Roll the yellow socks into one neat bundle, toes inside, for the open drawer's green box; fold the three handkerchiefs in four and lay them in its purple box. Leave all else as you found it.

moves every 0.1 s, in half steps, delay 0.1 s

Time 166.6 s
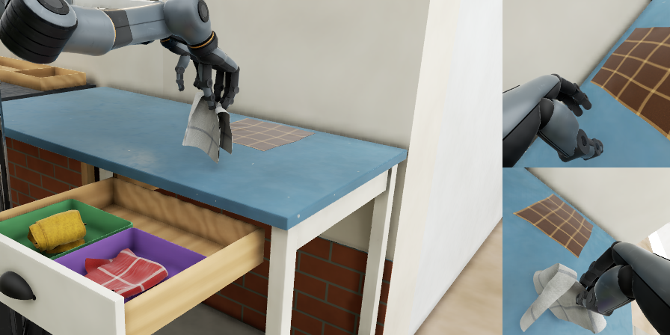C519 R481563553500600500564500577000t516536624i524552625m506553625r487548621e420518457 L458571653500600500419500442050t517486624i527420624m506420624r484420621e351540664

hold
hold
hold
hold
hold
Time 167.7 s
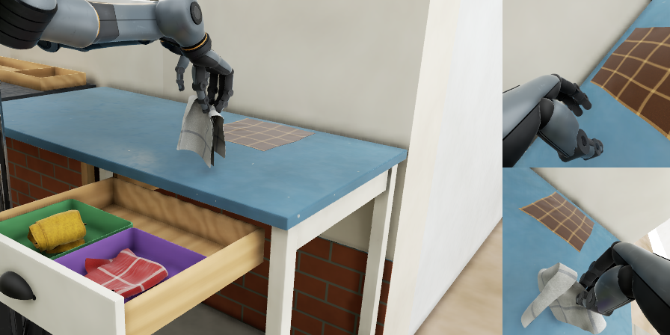C519 R477564544500600500564500577000t516536624i524552625m506553625r487548621e412510451 L458571653500600500419500442050t517486624i527420624m506420624r484420621e351540664

R494504483
R492504482
R493502495501498498500e522432481
R493504497501498496500e565360480
R492504476500500500500e567316492
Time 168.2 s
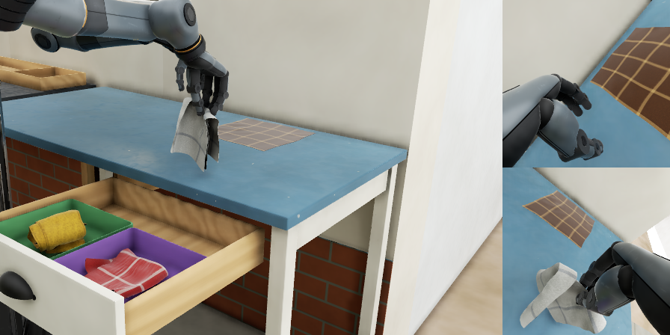C519 R475564541502600500563499578000t516536624i524552625m506553625r487548621e417493447 L458571653500600500419500442050t517486624i527420624m506420624r484420621e351540664

R492504465499502504500e538358506
R492502471e512420509
R488502474e500444506
R484504468e496440509
R486504465 L500502500
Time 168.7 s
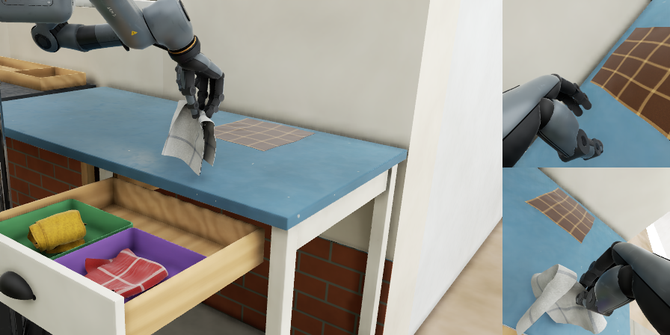C519 R472564533500600500563500578000t516536624i524552625m506553625r487548621e421468449 L458571653500600500419500442050t517486624i527420624m506420624r484420621e351540664

R486504469503500499500
R482504469502498501500
R477506465
R484504468
R490504477500500500500
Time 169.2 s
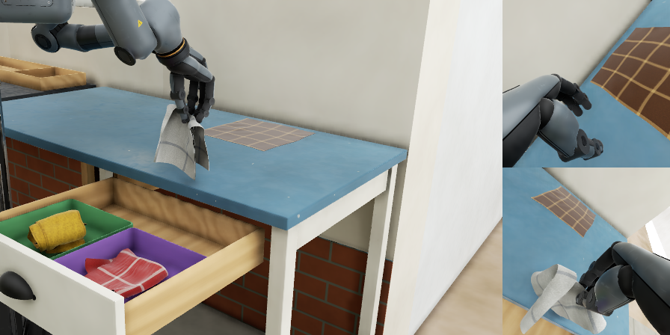C519 R468565524500600500562500578000t516536624i524552625m506553625r487548621e420456452 L458571653500600500419500442050t517486624i527420624m506420624r484420621e352541664

R490504481
R493504480
R493504480e473506492
R489504485502498501500e469508492
R488504487e471508493
